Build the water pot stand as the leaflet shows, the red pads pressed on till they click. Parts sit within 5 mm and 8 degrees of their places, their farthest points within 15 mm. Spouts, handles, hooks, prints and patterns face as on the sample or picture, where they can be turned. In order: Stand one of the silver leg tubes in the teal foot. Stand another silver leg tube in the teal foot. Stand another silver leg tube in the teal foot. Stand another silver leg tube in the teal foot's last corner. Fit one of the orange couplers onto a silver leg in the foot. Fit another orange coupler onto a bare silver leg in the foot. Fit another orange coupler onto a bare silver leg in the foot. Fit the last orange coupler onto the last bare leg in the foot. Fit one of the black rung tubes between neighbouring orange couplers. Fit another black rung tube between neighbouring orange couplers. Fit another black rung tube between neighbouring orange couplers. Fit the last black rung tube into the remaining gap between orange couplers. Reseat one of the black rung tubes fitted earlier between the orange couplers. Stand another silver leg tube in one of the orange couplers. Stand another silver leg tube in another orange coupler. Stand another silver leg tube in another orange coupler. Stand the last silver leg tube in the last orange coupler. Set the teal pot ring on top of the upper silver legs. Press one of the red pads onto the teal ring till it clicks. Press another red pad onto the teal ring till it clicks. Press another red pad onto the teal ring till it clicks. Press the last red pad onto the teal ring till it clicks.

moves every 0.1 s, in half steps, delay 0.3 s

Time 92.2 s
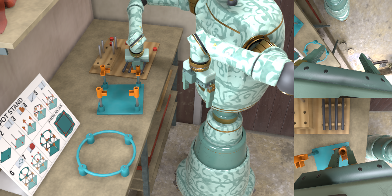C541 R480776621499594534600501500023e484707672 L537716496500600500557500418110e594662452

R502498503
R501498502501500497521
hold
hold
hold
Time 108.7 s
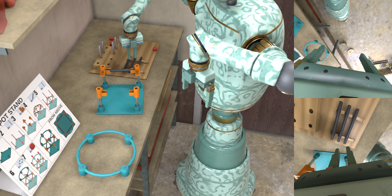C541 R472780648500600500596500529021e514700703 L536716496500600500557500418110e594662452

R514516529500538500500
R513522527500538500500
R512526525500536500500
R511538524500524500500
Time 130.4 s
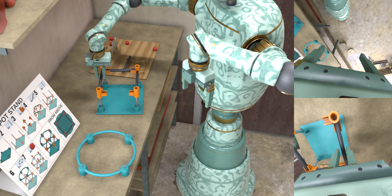C541 R437774600500600499400500501011e478701658 L536716496500600500557500418110e594662452

R500506500
R500512500
R501518502
R500524504
R501528506
R499530507
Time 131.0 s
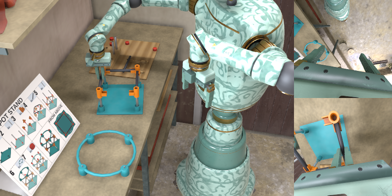C541 R436775600500600499400500501011e478701658 L536716496500600500557500418110e594662452

R499530507
R500530509
hold
R501520506
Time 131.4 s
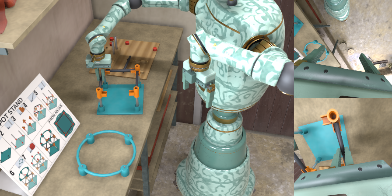C541 R436777600499600499400499501012e478703657 L537716496500600500557500418110e594662452

hold
hold
R501504506497502499500
R500494504496500500500
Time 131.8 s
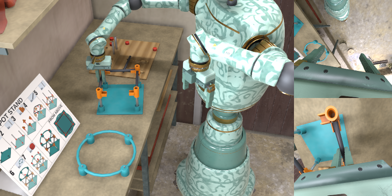C541 R436779600499600499400499501011e478704657 L537716496500600500557500418110e594662452

R502482503495500499500
R501472502495500499500
R502468499493500499500
R502466496491500500500
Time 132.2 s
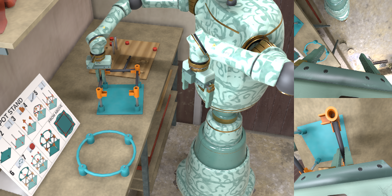C541 R436778600499600496400499501011e478704659 L536716496500600500557500418110e594662452

R504466495491500500500
R508470498491500500500
R513480499
R519490501496500500500
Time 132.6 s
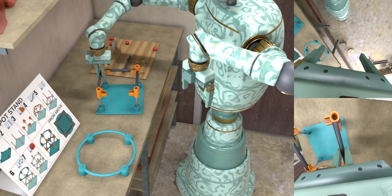C541 R437772600500600491400500502011e479702662 L536716496500600500557500418110e594662452

R516498500496500500500
R509500500
hold
hold
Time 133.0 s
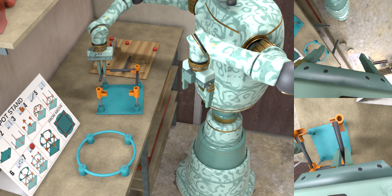C541 R440769600499599487400499502011e480700665 L536716496500600500557500418110e594662452

hold
R490504503504498500500
R481508504508498498500
R482516501
R489524501504500500500
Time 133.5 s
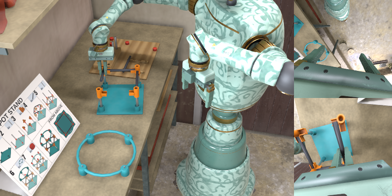C541 R440769600499599486400499502011e481701667 L536716496500600500557500418110e594662452

R496528505
R499524507504500502500
R500522504510500501500
R501520502519500501500
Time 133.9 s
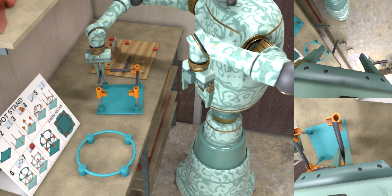C541 R437772600501600490400501501011e479701662 L536716496500600500557500418110e594662452

R500518500519500501500
R501518502514500501500
R501518502509500500500
R501516502504500500512
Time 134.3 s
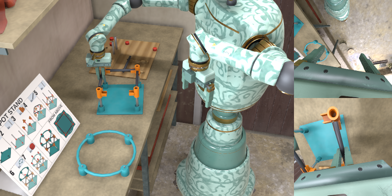C541 R437777601500600497400500501011e478703659 L536716496500600500557500418110e594662452

R503514501
R502508499500500500500
hold
R500494500
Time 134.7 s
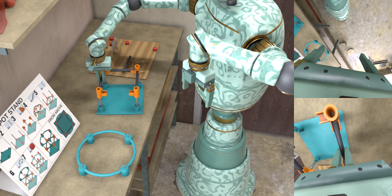C541 R437781602500600505400500501019e477703655 L536716496500600500557500418110e594662452

R501482502
R500470500
R502466499
R502468496
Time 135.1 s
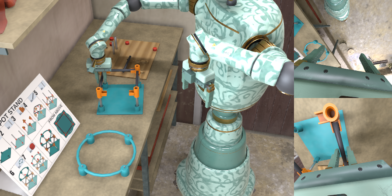C541 R437781601500600505400500501023e477704655 L536716496500600500557500418110e594662452

R503478498
hold
hold
R498500501500500500477
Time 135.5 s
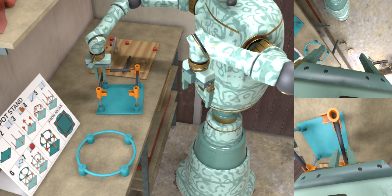C541 R437775601500600505400500501023e477701656 L536716496500600500557500418110e594662452

R500500500
hold
hold
R500500500
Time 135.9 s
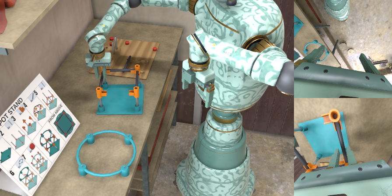C541 R437774601500600505400500501009e477700656 L536716496500600500557500418110e594662452

R501506502
R501512502
R499516503
R501516502
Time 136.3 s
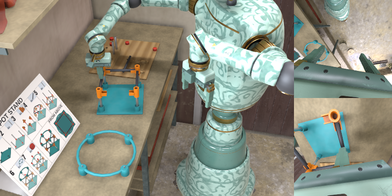C541 R437774601500600505400500501000e477700656 L536716496500600500557500418110e594662452

R501522502
R502528503
R500534504
R500538504
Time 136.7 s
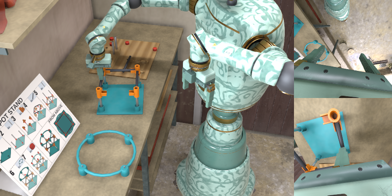C541 R437776601499600504400499501000e477701656 L537716496500600500557500418110e594662452

hold
R501532506
hold
hold
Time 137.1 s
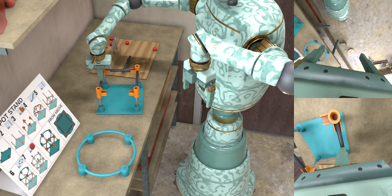C541 R437777601499600503400499501000e477702656 L537716496500600500557500418110e594662452

R503514505
R502494508502500496521
R505468518501502497500
R513444532500504500500
R528448562500506500500
R541470592500508500500
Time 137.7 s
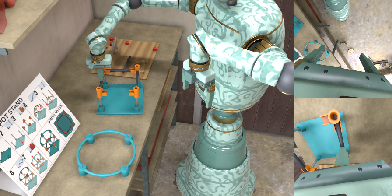C541 R437777601500600504400500501006e477702656 L536716496500600500557500418110e594663452

R543494607499510498500
R543504611497510499500
R544516609497508499500
R546528605500508500500
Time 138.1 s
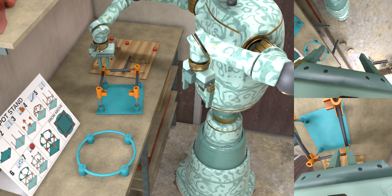C541 R442768613500600504400500505021e482697669 L537716496500600500557500418110e594662452

R543542600500510500500
R538556596499510498500
R534566589499508498500
R533572582498508501500
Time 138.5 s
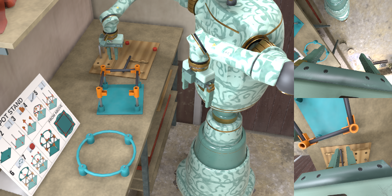C541 R451771635500600502401500511021e495698689 L536716496500600500557500418110e594662452

R532572576498508501500
R528568569498508501500
R519552549500506500500
R511536528500504500500
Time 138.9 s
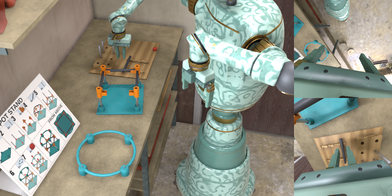C541 R458784654500600501402500517021e507700699 L536716496500600500557500418110e594662452

R506520510
R503508505
hold
hold
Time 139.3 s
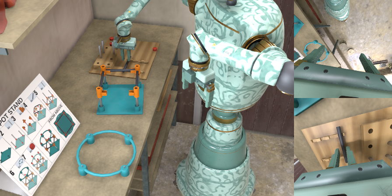C541 R463795665500600500402500522021e512702702 L536716496500600500557500418110e594662452

hold
hold
hold
R499500498
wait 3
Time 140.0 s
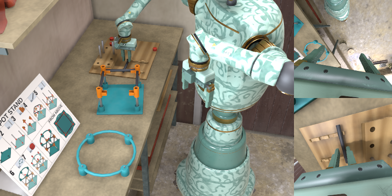C541 R463797666500600500402500522021e512702702 L536716496500600500557500418110e594662452

R500508500
R500518500
R500528500500502500500
R499530503
R499526503
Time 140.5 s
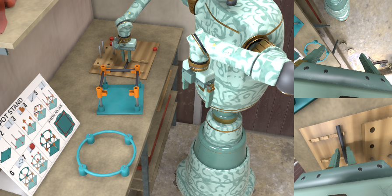C541 R463797666500600500402500522021e511702702 L536716496500600500557500418110e594662452

R500520500
R500512500
hold
hold
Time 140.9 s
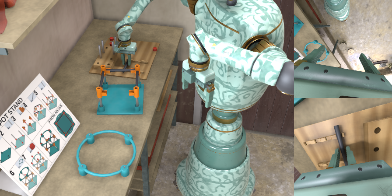C541 R463803666500600500403500522021e509704700 L536716496500600500557500418110e594662452

R502498499500500500479
hold
hold
hold
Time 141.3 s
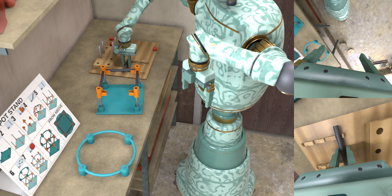C541 R463805666500600500403500523021e508704699 L536716496500600500557500418110e594662452

R500496500
R501484502
R502466499498502501500
R501444493497514499500
R500428479495524499500
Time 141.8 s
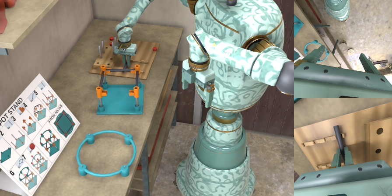C541 R463804666500600500403500523011e508704700 L536716496500600500557500418110e594662452

R500424459495532499500
R498428439493536499500
R496438424493536499500
R496444417493536499500e472494484
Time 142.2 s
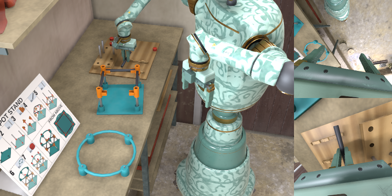C541 R463794664500600498405501531011e512701702 L536716496500600500557500418110e594662452

R496448412493536499500e468492479
R496452412493536499500e462492473
R496456412492536498500
R495460411492536498500
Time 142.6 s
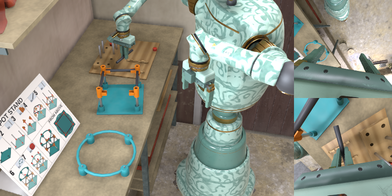C541 R462781649499600493416503555011e510700701 L536716496500600500557499418110e594662452

R495466406493536499500
R496470403493536499500
R496476403493536499500
R496484403493536499500
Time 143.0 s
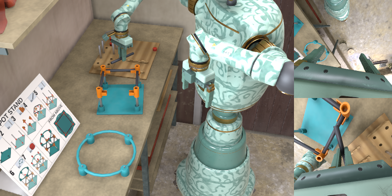C541 R461771631497599489433506574011e502698695 L536716496500600500557499418110e594662452

R495490402493538499500
R494494400491538500500e453506430
R495500402491536500500e458506430
R494504404491536500500
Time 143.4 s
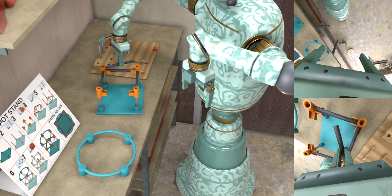C541 R459767611494599486455510589011e491699684 L536716496500600500557499418110e594662452

R493508407493534499500
R495508415494532501500
R497506435496524500500
R498502460496516500500
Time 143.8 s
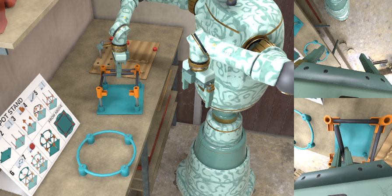C541 R458767590490598482480515597011e482701669 L536716496500600500557499418110e594662452

R498500480498508501500
R501500493498504501500
hold
hold
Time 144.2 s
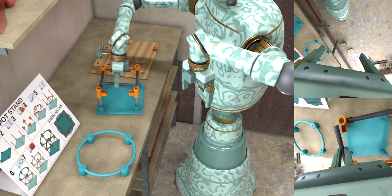C541 R457768576487597481497519598011e478704657 L536716496500600500557500418110e594662452

hold
hold
hold
R501500502
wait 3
R500506509501502502500
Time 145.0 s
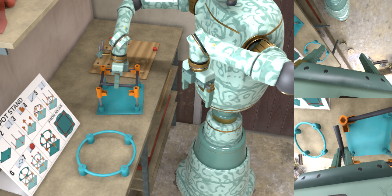C541 R457768575486597481499519598011e477704656 L536716496500600500557500418110e594662452

R500514516
R502522515501502502500
R502526508
R504526502500500500500
R504524500500500496500
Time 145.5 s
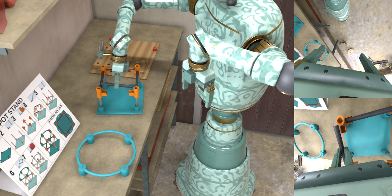C541 R457770577485597481500519598011e478705658 L536716496500600500557500418110e594662452

R503520501500500488500
R502520499499500482500
R504522500499500482500
R504524500499500487500
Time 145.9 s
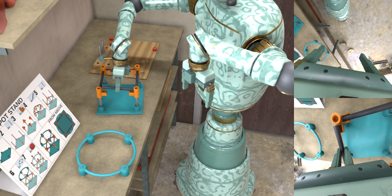C541 R457776578487597482500519598011e478708658 L536716496500600500557500418110e594662452

R507524501500500491500
R508526502501500495517
R508524502
hold
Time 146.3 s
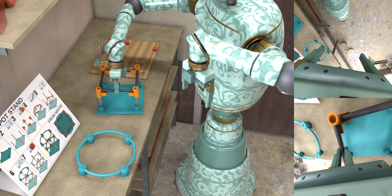C541 R457779577497598481502519598011e478710656 L536716496500600500557500418110e594662452

hold
R503494501
R503482501
R500468500
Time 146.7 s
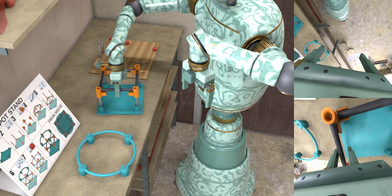C541 R458782578499598481503519598028e478712656 L536716496500600500557500418110e594662452

R499462503
R500464504
R502476503
hold
